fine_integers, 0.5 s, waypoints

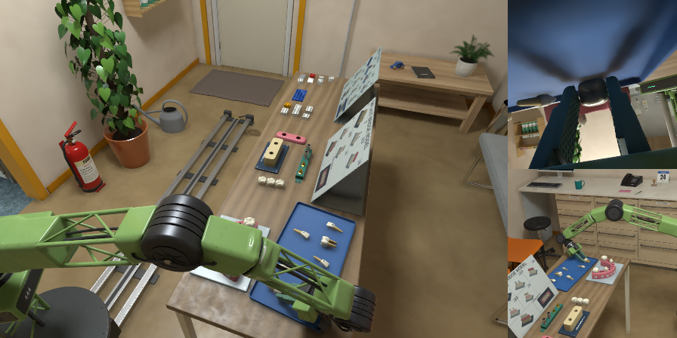R 929 -172 16, -60 55 -57, -68 -74 0, 30. Base. Camera 779 -595 913, 11 73 -68, 99 -15 0
92863,-17190,1563,-23537,9160,12245,2994,0,0,0

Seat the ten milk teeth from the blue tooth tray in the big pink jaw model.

92768,-17071,2472,-23690,9313,12127,0,3,8,0
